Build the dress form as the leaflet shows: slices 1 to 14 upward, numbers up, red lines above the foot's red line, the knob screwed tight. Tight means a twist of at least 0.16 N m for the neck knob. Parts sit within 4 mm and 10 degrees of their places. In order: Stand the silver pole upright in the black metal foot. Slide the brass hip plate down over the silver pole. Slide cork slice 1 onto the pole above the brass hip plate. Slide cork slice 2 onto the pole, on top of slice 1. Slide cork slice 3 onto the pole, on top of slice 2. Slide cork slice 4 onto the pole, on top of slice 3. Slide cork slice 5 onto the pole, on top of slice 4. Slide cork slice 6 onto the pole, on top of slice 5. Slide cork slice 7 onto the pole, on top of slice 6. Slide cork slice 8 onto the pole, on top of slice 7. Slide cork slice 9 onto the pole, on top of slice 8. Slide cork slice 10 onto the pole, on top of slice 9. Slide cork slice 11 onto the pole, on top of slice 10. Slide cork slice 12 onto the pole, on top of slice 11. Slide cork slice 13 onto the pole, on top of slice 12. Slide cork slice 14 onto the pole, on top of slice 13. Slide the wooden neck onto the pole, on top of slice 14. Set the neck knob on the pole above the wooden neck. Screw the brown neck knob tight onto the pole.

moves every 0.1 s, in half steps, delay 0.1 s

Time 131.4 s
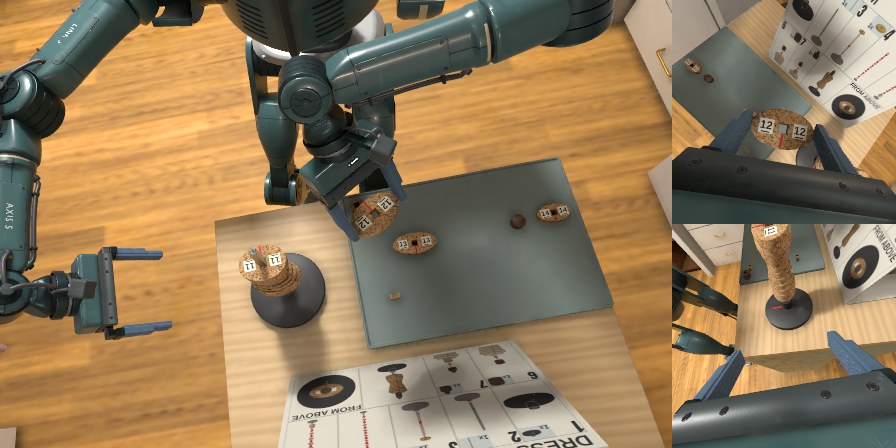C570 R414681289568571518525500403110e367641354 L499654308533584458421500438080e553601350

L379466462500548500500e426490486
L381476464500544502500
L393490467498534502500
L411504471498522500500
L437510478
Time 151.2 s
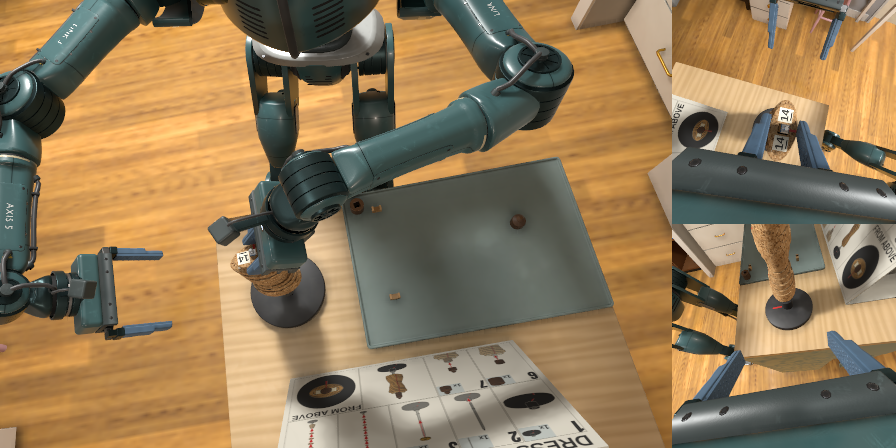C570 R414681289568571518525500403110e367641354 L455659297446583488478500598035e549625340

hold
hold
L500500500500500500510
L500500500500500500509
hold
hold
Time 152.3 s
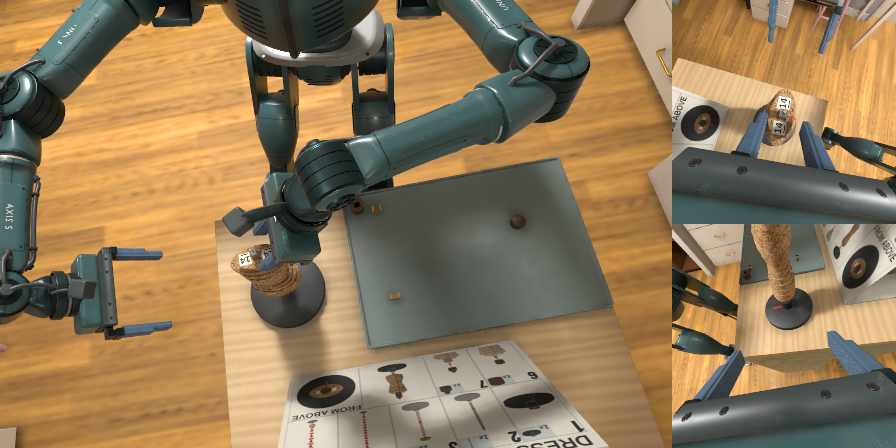C570 R414681289568571518525500403110e367641354 L461656300446583488478500598044e554624341

L570546572502494500500
L564572576502494500500
L558588576502494500500
L552594574500494500500
L546598570500494500500
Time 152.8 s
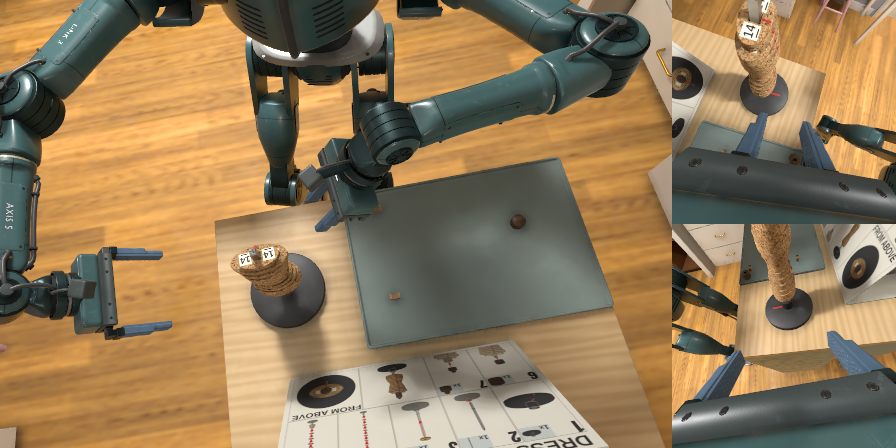C570 R414681289568571518525500403110e367642354 L479673319447583485472500596044e576629353

L540600565500494500500e545538543
Re500496500 L536604563502494498500e537536539
Re500498502 L530600555502496498500e529538533
Re498508502 L525590543500496500500e519540529
L517572531e511530518
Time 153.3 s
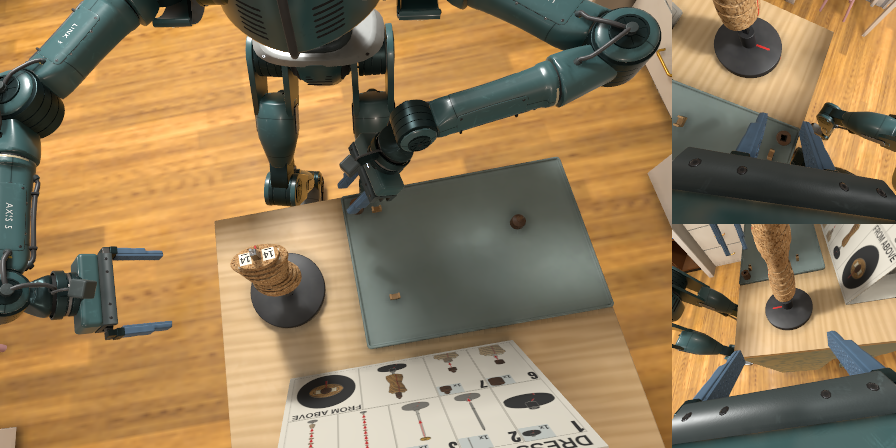C570 R414681289568571518525500403110e367641354 L488700336448583482467500594044e588640365

L509554518
L504534506
hold
hold
L500500500
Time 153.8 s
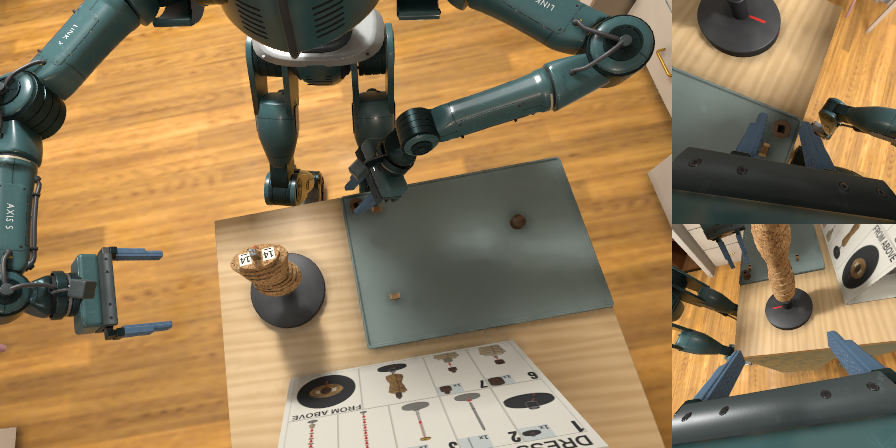C570 R414681289568571518525500403110e367642354 L490710339448583481466500594044e589646367

hold
L500512500500498500496
L500532500
L500546500502498500500
L500548500502496500500
L500536500
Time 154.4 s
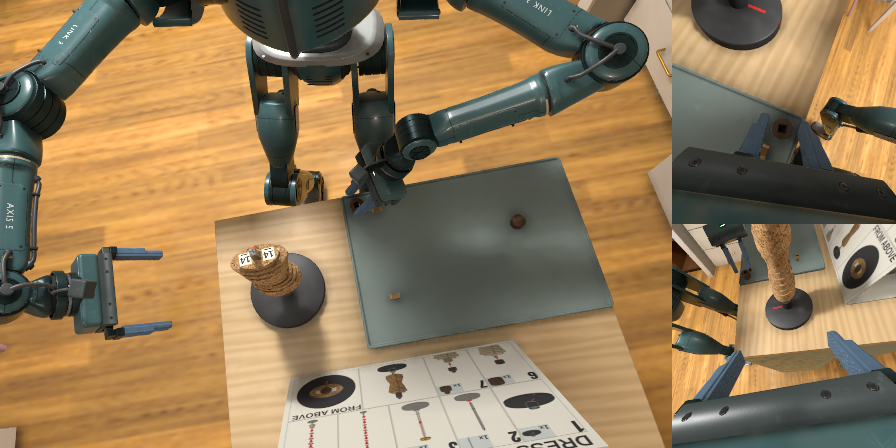C570 R414681289568571518525500403110e367642354 L490716339448583481465500594040e588649367

hold
hold
L500500500
hold
L500500500500500500483
hold
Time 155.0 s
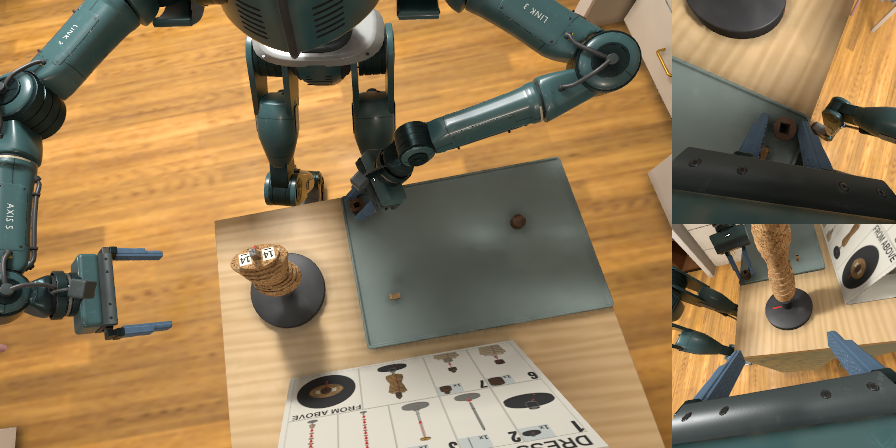C570 R414681289568571518525500403110e367642354 L490721339448583481464499593040e588652367

hold
hold
hold
hold
L500490500500500500493
L500472500500500500504
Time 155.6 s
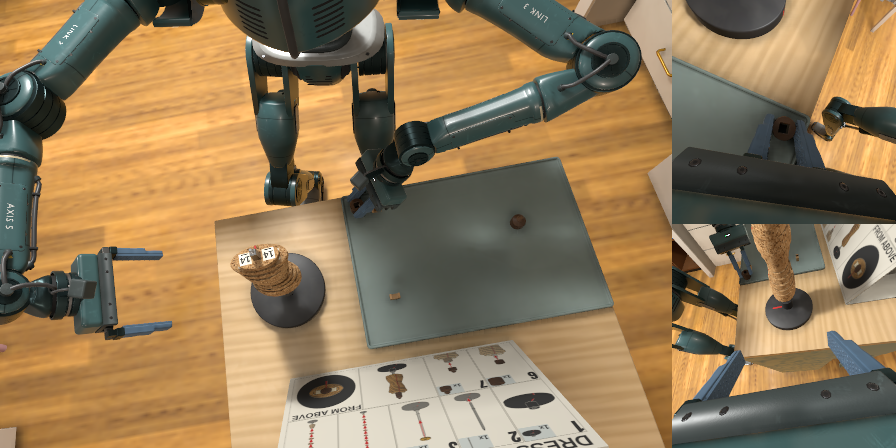C570 R414681289568571518525500403110e367642354 L490720339448583481464499593028e588652367

L498450498
L496428494e504460498
L492408490
L486392486500502500500
L483386479500504500500
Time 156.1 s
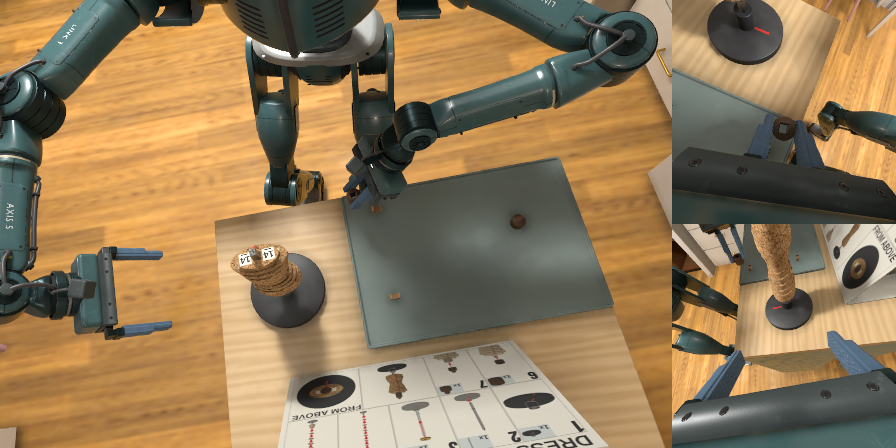C570 R414681289568571518525500403110e367642354 L489702337448583481464499593027e589644367

L477386473500506500500
L473386467500506500500e473444473
L469388463500506500500
L463392457500506500500
L460398453500508500500
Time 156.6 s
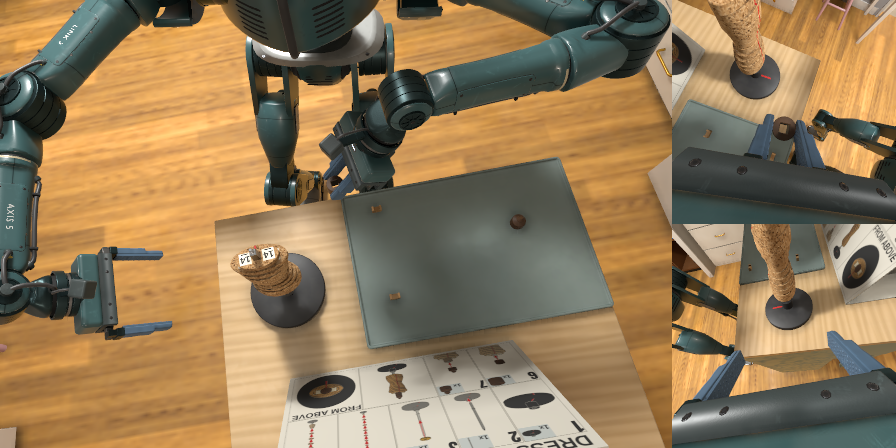C570 R414681289568571518525500403110e367642354 L482671329448584483469500595027e584630361

L454406444500508500500
L448412436500508500500
L442426430500506500500
L436442422498506500500
L436464422498506502500e417480461
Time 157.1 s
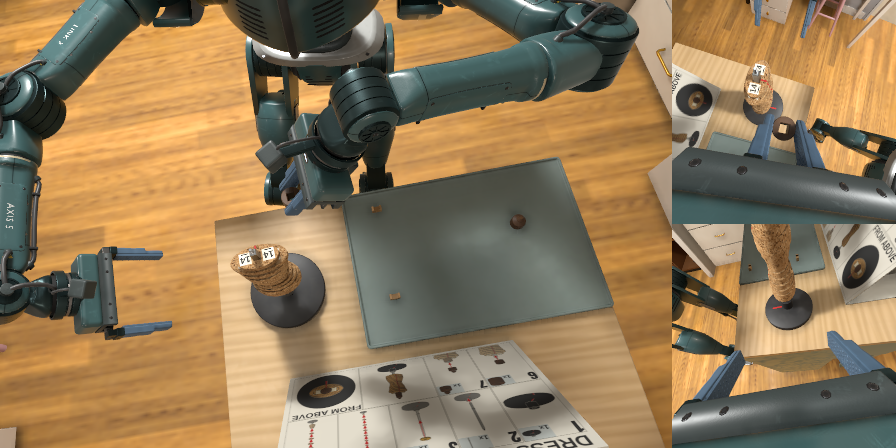C570 R414681289568571518525500403110e367642354 L468647313447584488476499597027e567620349

L442486428
L456502443
L469512459
L483512473
L494508488500500500500
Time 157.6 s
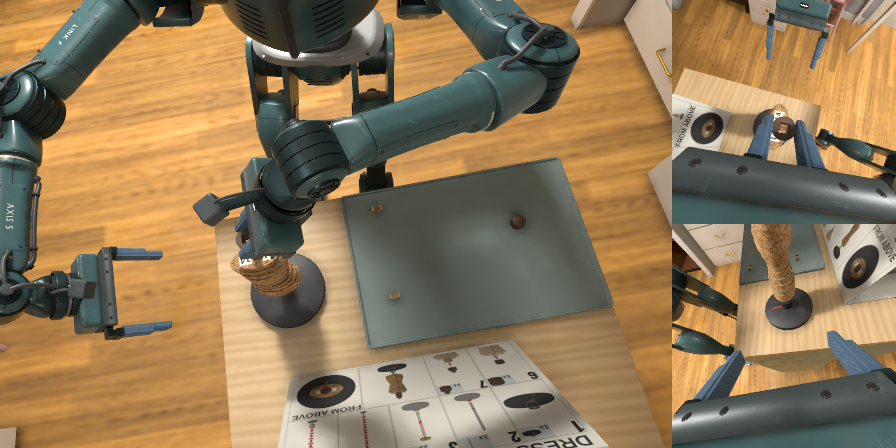C570 R414681289568571518525500403110e367642354 L456645298446583489479500598027e548618341

L500502498
hold
hold
hold
L500514500
L500530500
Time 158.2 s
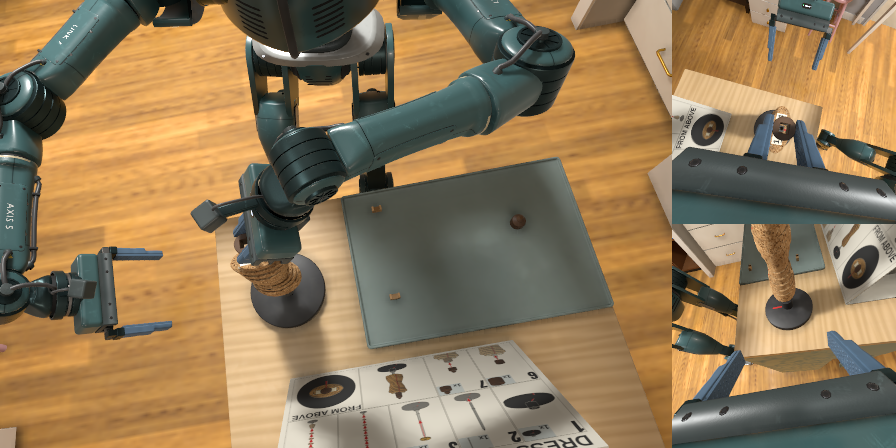C570 R414681289568571518525500403110e367642354 L455646297446583489479499598027e547618341

L498540500
L500542500
L500536500
L500528500
L500516500
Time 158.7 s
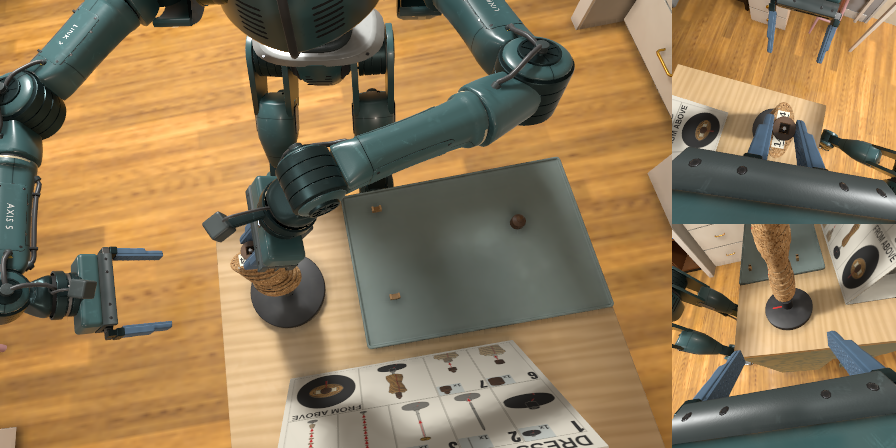C570 R414681289568571518525500403110e367642354 L455655297446583489479499598027e548623340

hold
hold
L500502500500500500510
hold
hold
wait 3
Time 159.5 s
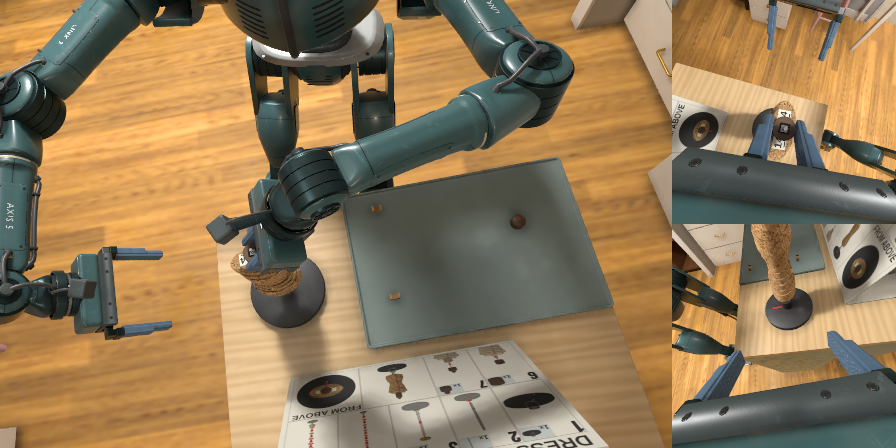C570 R414681289568571518525500403110e367642354 L455657297446583489479500598028e549624340

hold
L500498500
L502496500
L514486502
L530476507
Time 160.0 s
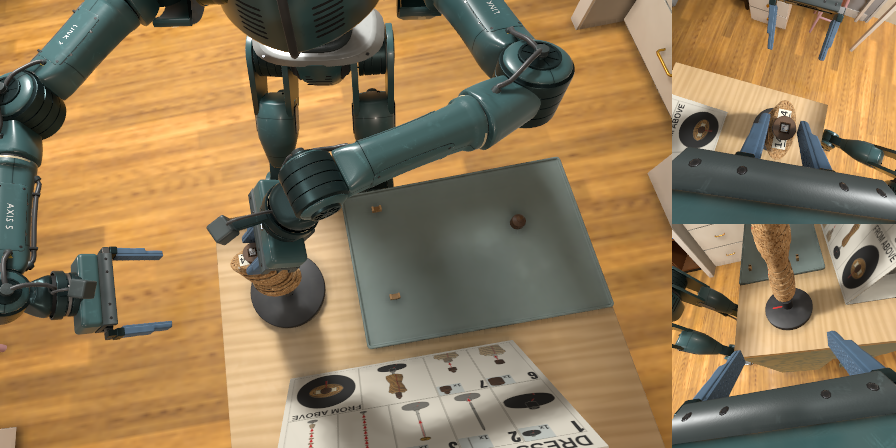C570 R414681289568571518525500403110e367642354 L456657297446583489479499598037e549624340

L556476514500494498500
L581484521502484494500
L603502527504466490500
L615518530504452488500e586480557
L621530532506444486500
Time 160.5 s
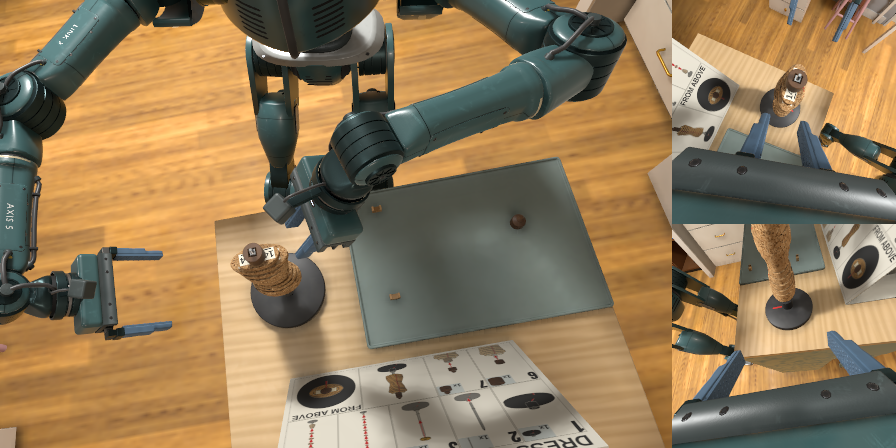C570 R414681289568571518525500403110e367642354 L476654302453586481461499592037e563621347

L621538534511440484500
L617546532512438486500
L617552532512438486500
L615556532514438488500
L613558532516438491500
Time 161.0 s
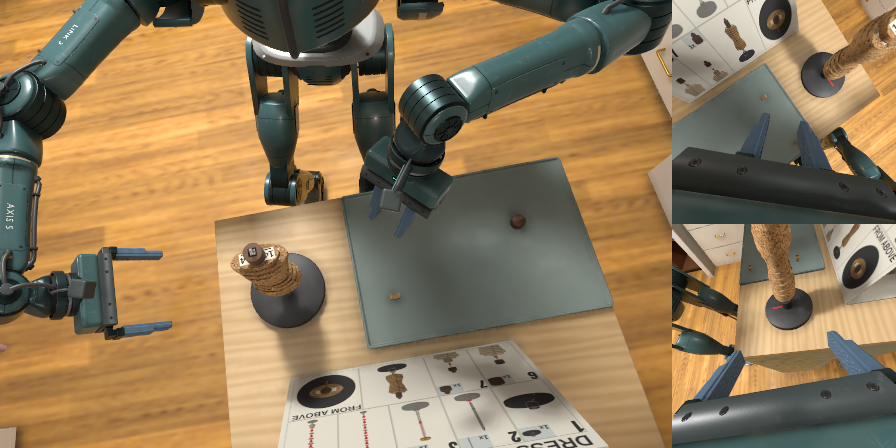C570 R414681289568571518525500403110e367642354 L508666311478593470418499557037e583621363

L611560532518438493500e542524551
L611562534518438495500e538526553
L609564532518438497500e536528555
L605568531518438497500
L603568531518438499500
